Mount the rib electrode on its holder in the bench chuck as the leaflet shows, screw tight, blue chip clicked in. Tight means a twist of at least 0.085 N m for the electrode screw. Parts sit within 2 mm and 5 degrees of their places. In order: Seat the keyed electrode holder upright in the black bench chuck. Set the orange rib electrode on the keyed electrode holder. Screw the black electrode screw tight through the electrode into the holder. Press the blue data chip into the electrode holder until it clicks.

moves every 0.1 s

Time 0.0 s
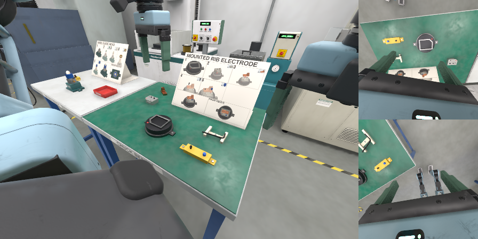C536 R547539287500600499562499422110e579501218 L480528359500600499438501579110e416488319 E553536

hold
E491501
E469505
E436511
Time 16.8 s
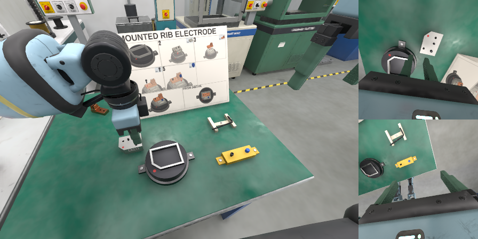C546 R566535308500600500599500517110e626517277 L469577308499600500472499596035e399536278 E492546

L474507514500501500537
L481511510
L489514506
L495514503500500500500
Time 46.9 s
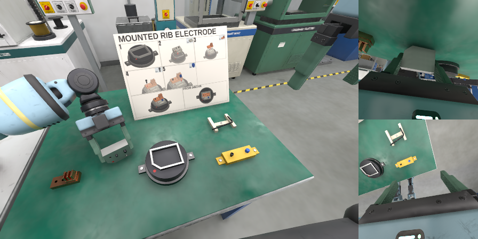C546 R566535308500600500599500517110e627516276 L455591301537574444583500556072e388553270 E492546

L500504500
L500499500
hold
hold
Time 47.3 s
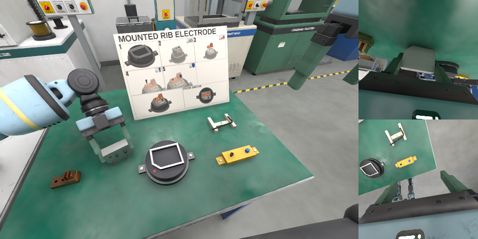C546 R566535308500600500599500517110e627516276 L455591301537574444583500556072e388553270 E492546

hold
hold
hold
L500500500500500500520
hold
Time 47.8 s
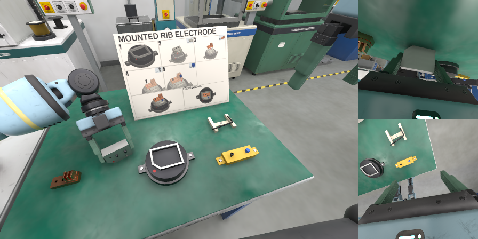C546 R566535308500600500599500517110e627516276 L455591301537574444583500556083e388553270 E492546

hold
hold
hold
hold
L500501500504500503500
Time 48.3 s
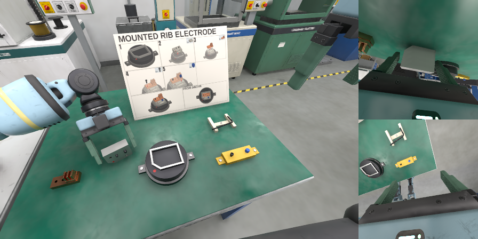C546 R566535308500600500599500517110e626516276 L455591301537574444583500556092e388553270 E492546

L500501500510500507500
L500500500516500511500
L499500501521500514500
L499501502524500516500
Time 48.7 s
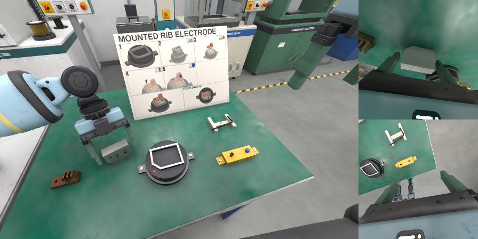C546 R566535308500600500599500517110e627516276 L454591302522591466583501556092e386548268 E492546

L499501502525500517500e495479497
L499500502526500518500
L499499502526500518500
L499500502526500517500
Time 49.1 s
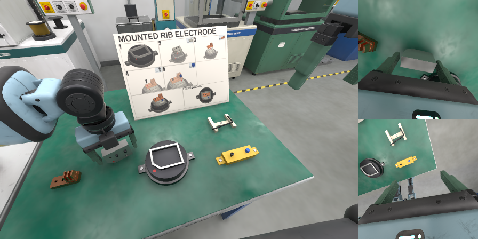C546 R566535308500600500599500517110e626516276 L454592302496600503582501557092e385540268 E492546

L499500502526500517500
L499499502526500518500
L500499501526500517500e520488514
L501499501524500516500e527481516
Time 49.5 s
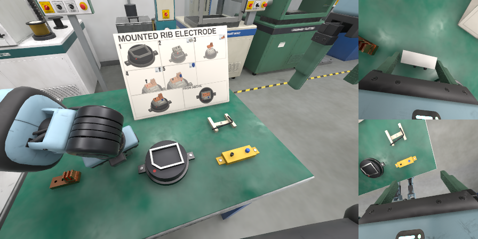C546 R566535308500600500599500517110e626516276 L453592303472587540582501557092e391535272 E492546

L500499501521500515500e531474516
L500499501516500511500e529473512
L500500500511500507500e522479508
L500499500506500504500e514485504
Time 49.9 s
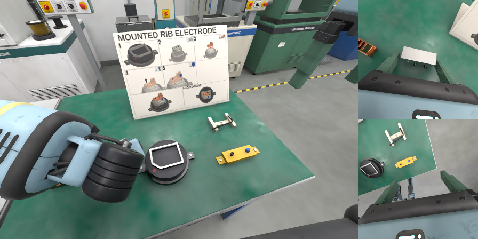C546 R566534308500600500599500517110e626516276 L453591303460571557582500557092e403525278 E492546

hold
Le503495500
hold
hold
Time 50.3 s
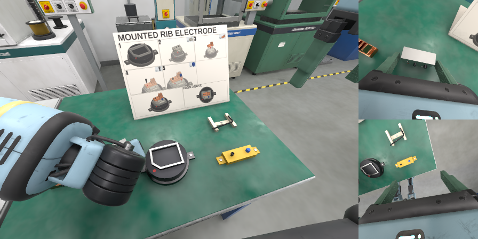C546 R566534308500600500599500517110e626515276 L453591303459571558582500558092e405521278 E492546

hold
L500500500500499500460
L500500500500499500460
L500500500500500500460
L500500500500501500460
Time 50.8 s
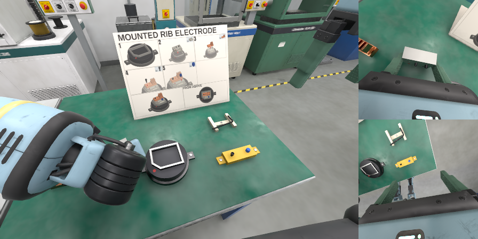C546 R566534308500600500599500517110e626516276 L453591303459571557581501558072e405522278 E492546

L500500500500500500490
L500500500500500500490
L500500500500500500490
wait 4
L500495500497500498500
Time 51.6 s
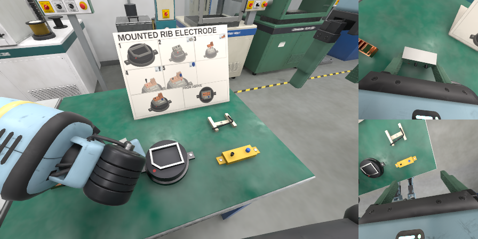C546 R566534308500600500599500517110e626516276 L453591303459571557582500558072e405522278 E492546

L500490500493500495500
L499490500486500491500
L499494500481500487500
L500497500477500484500
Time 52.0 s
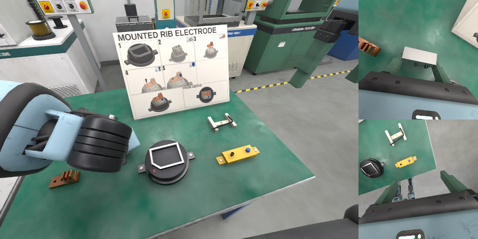C546 R566534308500600500599500517110e626516276 L453588303469585542582501558072e396521272 E492546

L501499500476500483500
L501500500475500482500
L500501499475500482500
L500500499475500483500e488515494
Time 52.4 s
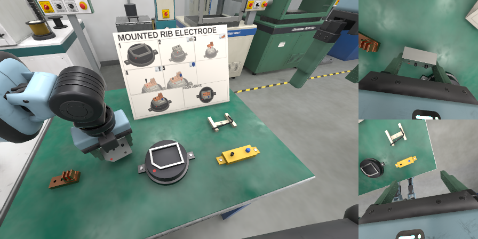C546 R566534308500600500599500517110e626516276 L454588302494600507582501557072e386527267 E492546

L500499499475500483500
L501499499475500483500
L500500498475500483500
L501499499475500483500e504518505
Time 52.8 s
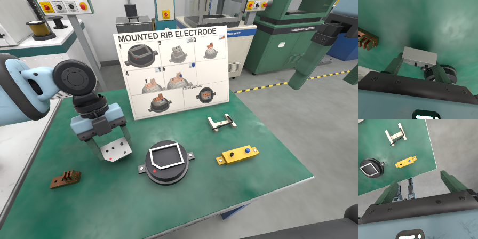C546 R566535308500600500599500517110e626516276 L454588302520593470582501557072e385536267 E492546

L501500499476500483500
L500502499479500486500
L500506499484500489500
L500509500490500493500
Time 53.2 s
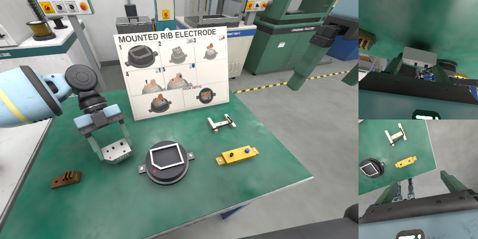C546 R566536308500600500599500517110e627516276 L454589302538574444583500556072e388545270 E492546

L500511499
L500508499499500500500
hold
hold
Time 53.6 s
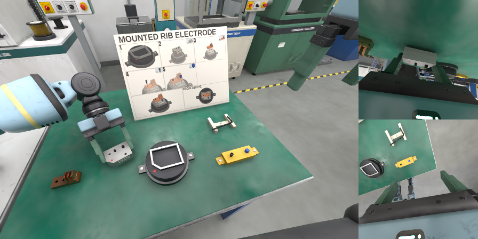C546 R566536308500600500599500517110e627516276 L454593302540570441583500556072e389548271 E492546

hold
L500500500
L500502500
L500503500
L500503500
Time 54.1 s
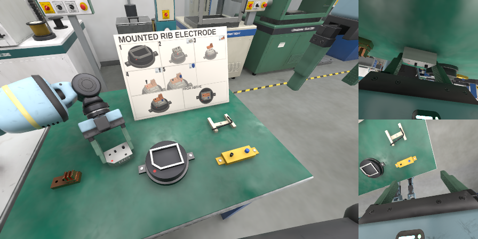C546 R566536308500600500599500517110e627516276 L454594302540571441583500556072e389548271 E492546

L500503500
L500505500
L500499500
hold
